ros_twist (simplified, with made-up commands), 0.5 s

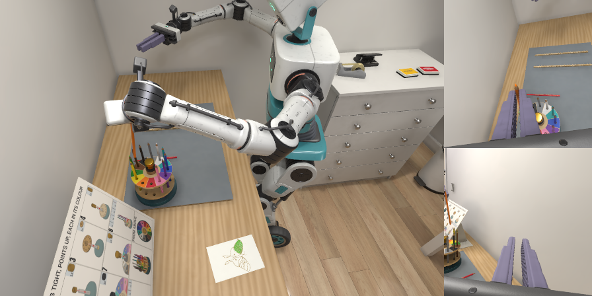R 671 -14 1182, 50 86 -10, 87 -50 1, 13. L 537 454 1206, 47 -59 -66, -85 -50 -16, 7. Base. Camera 248 961 1640, 6 -70 -71, -99 -11 2

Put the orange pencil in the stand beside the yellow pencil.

right_twist: {linear: {x: 0.000, y: 0.000, z: 0.000}, angular: {x: 0.00, y: 0.00, z: 0.00}}
right_gripper: {position: 0.013}
left_twist: {linear: {x: 0.003, y: 0.074, z: -0.052}, angular: {x: -0.27, y: 0.16, z: 0.14}}
left_gripper: {position: 0.000}
cmd_vel: {linear: {x: 0.000, y: 0.000}, angular: {z: 0.000}}
